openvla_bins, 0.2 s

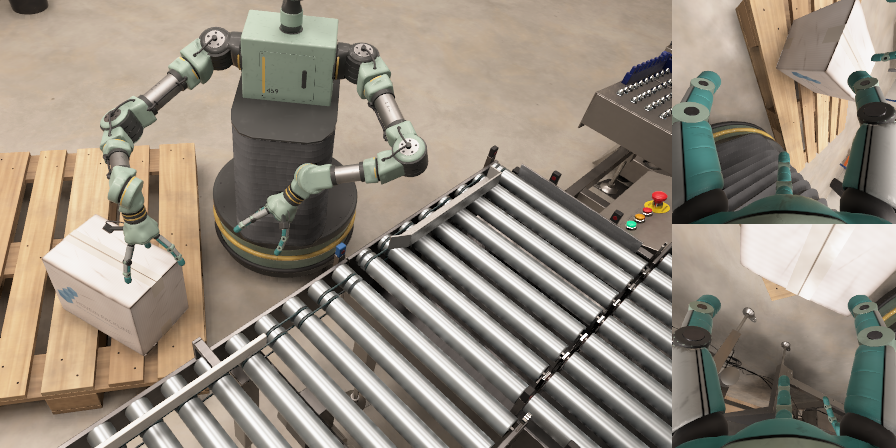R -502 102 1600, 9 79 61, 59 -53 61, 142, tips 0 -82 146, 71 41 147, -71 41 146. L -227 22 1714, -67 62 41, -59 -10 -80, 142, tips 0 82 146, 71 -41 146, -72 -41 146. Camera 1788, 9 -68 -73

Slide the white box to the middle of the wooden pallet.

162 138 136 143 125 150 255 128 128 128 128 128 128 128 128 128 134 120 126 129 128 128 254 128 128 128 128 128 128 128 128 128
